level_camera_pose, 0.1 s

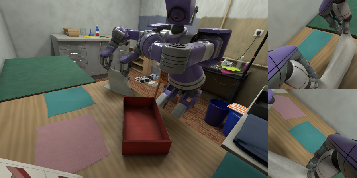R -155 268 800, 1 100 0, -67 1 -75, 0, tips 12 38 124, 21 49 125, 4 51 126, -13 47 122. L -29 266 699, -1 100 0, 94 1 33, 0, tips 14 -39 125, 20 -52 126, 3 -50 125, -13 -47 121. Base. Camera 406, 4 46 89, 100 -8 0
R461567450501600500433501425000t500500500i500500500m500500500r500500500 L493566425499600500594501533000t500500500i500500500m500500500r500500500 B500500500

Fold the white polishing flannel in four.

R461567448t505520493i499489496m501492496 L493566423t502479492i499514494m501505497 B496493500
